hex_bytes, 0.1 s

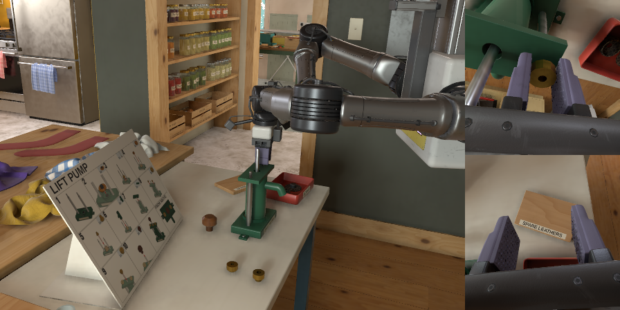R 117 404 1435, -73 62 29, 37 0 93, 57. L 100 437 1212, 0 100 0, 25 0 97, 25. Base. Camera 617, 1 33 94, 100 -3 0

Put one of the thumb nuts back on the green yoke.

8008008008008008006388008008007F97F7AA6FFF800800800
